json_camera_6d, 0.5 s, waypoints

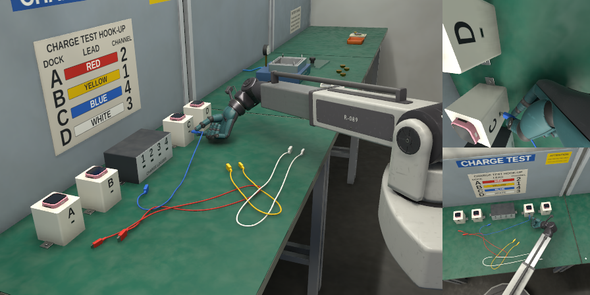R -74 -56 1504, -91 22 -36, 4 89 45, 0, tips 18 41 123, 16 59 122, 7 33 70, -8 29 64, -17 31 56. Base. Camera 590, -3 -92 -40
{"arm": {"position": [-0.074, -0.056, 1.504], "rotation": [-0.419, -0.394, 0.818, 0.036, 0.893, 0.448], "gripper": 0.000, "thumb": [0.018, 0.041, 0.123], "index": [0.016, 0.059, 0.122], "middle": [0.007, 0.033, 0.070], "ring": [-0.008, 0.029, 0.064], "little": [-0.017, 0.031, 0.056]}, "base": [0.000, 0.000, 0.000]}

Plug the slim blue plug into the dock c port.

{"arm": {"position": [-0.079, -0.056, 1.503], "rotation": [-0.434, -0.391, 0.812, 0.034, 0.893, 0.448], "gripper": 0.000, "thumb": [0.018, 0.051, 0.119], "index": [0.017, 0.053, 0.121], "middle": [0.007, 0.033, 0.070], "ring": [-0.008, 0.030, 0.063], "little": [-0.016, 0.031, 0.057]}, "base": [0.000, 0.000, 0.000]}
